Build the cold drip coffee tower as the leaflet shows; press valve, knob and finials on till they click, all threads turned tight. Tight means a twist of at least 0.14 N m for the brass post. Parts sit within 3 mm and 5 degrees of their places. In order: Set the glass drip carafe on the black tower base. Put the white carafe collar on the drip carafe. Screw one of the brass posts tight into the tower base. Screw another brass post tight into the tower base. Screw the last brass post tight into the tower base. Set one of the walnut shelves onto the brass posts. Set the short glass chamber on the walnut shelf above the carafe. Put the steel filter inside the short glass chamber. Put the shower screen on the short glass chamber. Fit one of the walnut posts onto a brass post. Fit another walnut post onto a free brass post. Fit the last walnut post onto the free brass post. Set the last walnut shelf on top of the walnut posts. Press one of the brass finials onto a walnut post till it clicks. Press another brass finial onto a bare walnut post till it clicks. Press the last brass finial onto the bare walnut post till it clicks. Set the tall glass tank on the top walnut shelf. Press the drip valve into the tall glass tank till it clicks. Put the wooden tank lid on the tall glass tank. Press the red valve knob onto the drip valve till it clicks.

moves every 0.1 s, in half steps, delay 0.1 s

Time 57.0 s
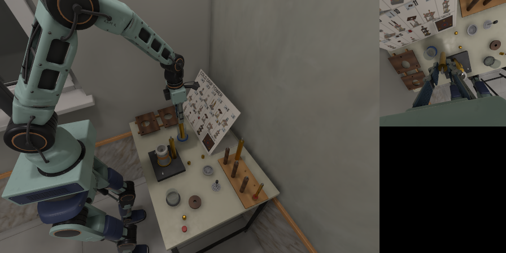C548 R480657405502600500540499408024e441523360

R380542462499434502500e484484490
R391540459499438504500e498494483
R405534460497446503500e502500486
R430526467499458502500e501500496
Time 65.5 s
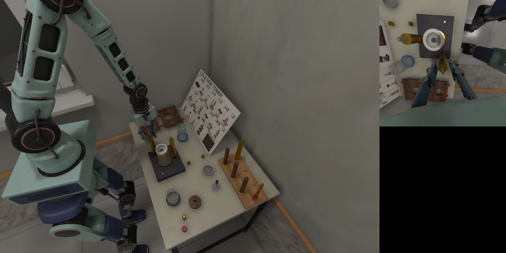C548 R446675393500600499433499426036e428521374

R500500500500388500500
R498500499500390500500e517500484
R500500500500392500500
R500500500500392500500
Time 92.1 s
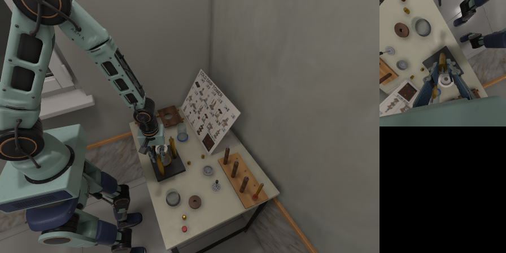C548 R459674363498600499401499513024e429522362

R498502499499610502500
R499502498499610502500e487510534
R498502499499610502500
R498502499499612502500
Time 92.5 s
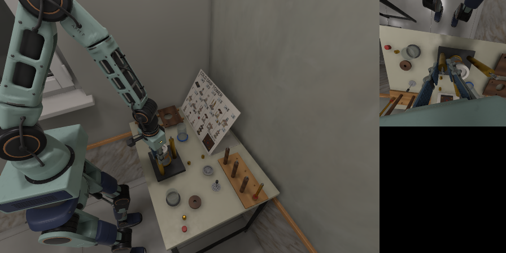C548 R459674363498600500436499577024e427523367

R498502499499610502500
R498502499499610502500
R498502499499610502500e485516540
R498502499499610502500
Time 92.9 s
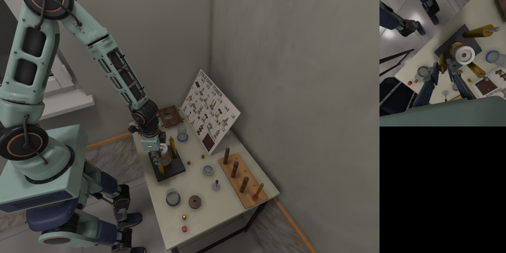C548 R459674363498600501515499599024e424526374

R498502499498612501500
R498502499498610501500
R498502499498610501500e481520539
R498502501498612501500
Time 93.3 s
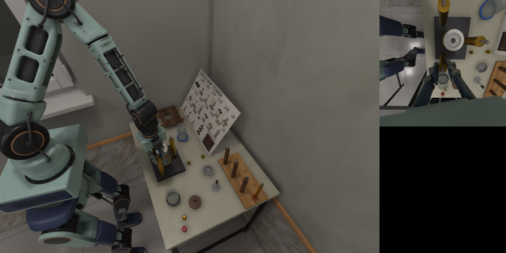C548 R459674363499600502589500546024e420529383

R498502501499612502500
R499502502499610502500e481524539
R499502502499610502500
R499502502499612502500
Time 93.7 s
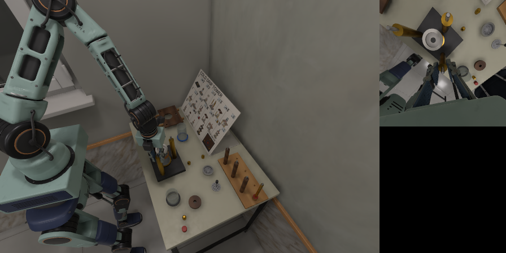C548 R459674363501600502593500464024e415534390

R499502502499612502500e483526533
R500502500499610502500
R500502500499608502500
R500502500499594502500e489522524
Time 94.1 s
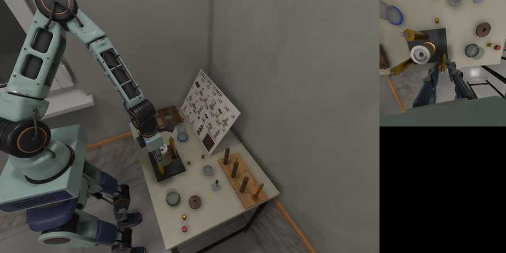C548 R459675363501600500536500407024e412538396

R500502500499574502500
R500502500500542500500
hold
hold
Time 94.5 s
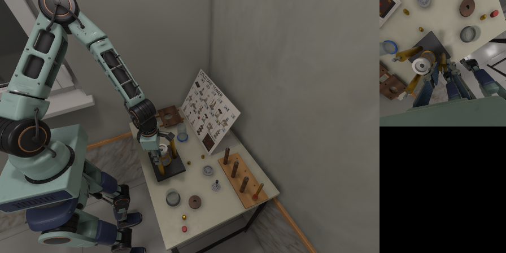C548 R459675363501600500502500400024e411540399

R500502500500500500512
hold
hold
hold
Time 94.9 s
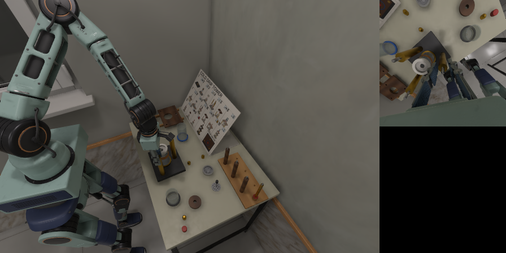C548 R459675363501600500501500400036e411541399

R500500500500494500500
R500500500500468500500
R500500500500438500500e507492489
R500500500499414502500
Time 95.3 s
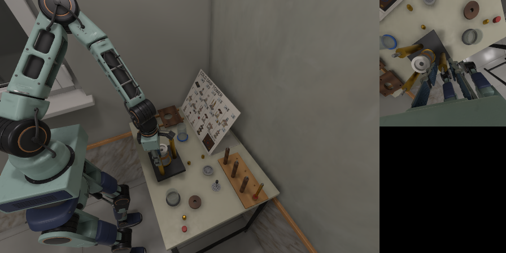C548 R459675363501600500525500403036e412539398

R500500500499396502500
R500500500500388500500e515480473
R501500498502390501500
R500498500500388500500
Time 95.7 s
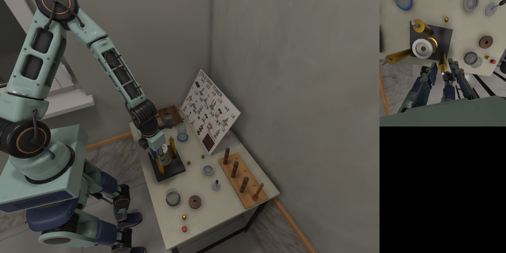C548 R459675363499600500587501451036e415535392

R502498501500388500500e514480471
R500500500500388500500
R500500500502390501500
R500500500502390501500e517482467
